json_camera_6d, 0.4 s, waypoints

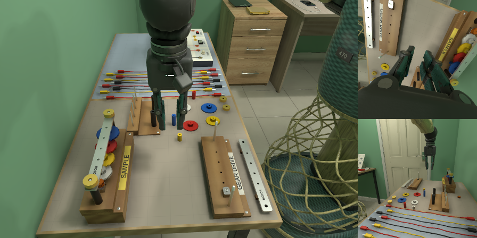R -17 -6 518, 0 77 64, -100 3 -4, 25. Camera 499, 1 -76 -65
{"arm": {"position": [-0.017, -0.006, 0.518], "rotation": [0.050, 0.641, -0.766, -0.999, 0.031, -0.039], "gripper": 0.025}}

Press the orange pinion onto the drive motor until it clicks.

{"arm": {"position": [-0.140, -0.060, 0.579], "rotation": [0.049, 0.644, -0.764, -0.999, 0.027, -0.041], "gripper": 0.025}}
